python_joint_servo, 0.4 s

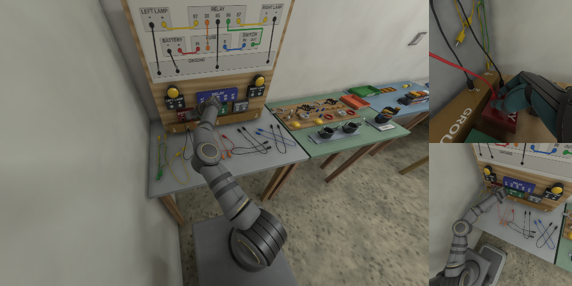R joints -28 76 -78 55 125 77 -138, 705 98 131, 66 2 -75, -2 100 0, 0, tips 14 30 104, 14 48 106, 6 38 53. Torso joints 518. Base. Head -15 48. Camera 12 140 668, 65 -17 -74, -26 -97 0
arm.servo_j([-0.496, 1.328, -1.364, 0.967, 2.177, 1.347, -2.406])
arm.gripper.move(0.000)
arm.move_thumb(0.014, 0.030, 0.104)
arm.move_index(0.014, 0.048, 0.106)
arm.move_middle(0.006, 0.038, 0.053)
torso.move(0.518)
base.move(0.000, 0.000, 0.000)
head.move(-0.260, 0.839)

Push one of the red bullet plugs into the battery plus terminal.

arm.servo_j([-0.442, 1.347, -1.355, 0.887, 2.180, 1.321, -2.386])
arm.move_thumb(0.016, 0.060, 0.090)
arm.move_index(0.019, 0.019, 0.090)
head.move(-0.259, 0.839)
